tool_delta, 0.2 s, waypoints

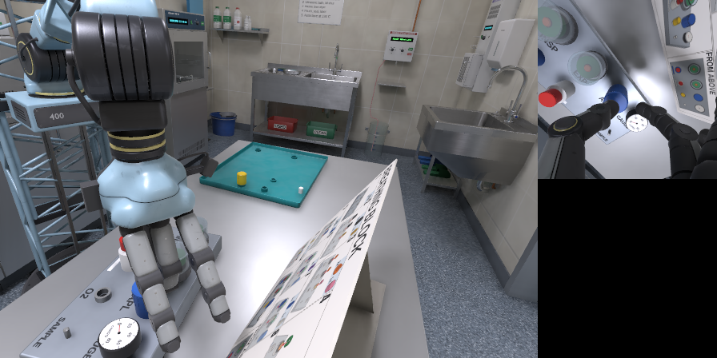R -139 309 325, 1 100 -1, 63 -1 -77, 25, tips 0 -25 176, 30 124 157, 0 23 178, -30 122 159. Base. Camera 439, 3 43 90, 100 -6 0

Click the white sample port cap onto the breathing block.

R563475500499500514499t500500500m500500500r500503497 B500500500
